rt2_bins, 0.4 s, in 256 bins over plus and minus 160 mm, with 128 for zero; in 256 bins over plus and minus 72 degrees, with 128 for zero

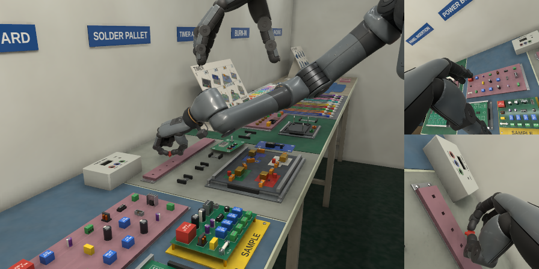R 705 -251 43, 11 -34 -93, 98 -11 16, 0, tips 17 33 107, 25 54 109, 6 44 70, -13 41 62. L 534 139 363, 0 0 -100, -100 0 0, 96, tips 17 13 122, 29 -106 123, 6 -107 125, -18 -107 121. Base. Camera 582 706 401, 2 -96 -30, -100 -2 -1

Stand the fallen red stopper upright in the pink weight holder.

0 134 137 125 99 119 153 253 128 128 128 128 128 128 128 128 129 128 128 128 128 128 128 128 128 128 0 128 128 128 128 128 128 128 128 128 128 128 128 128 128 128
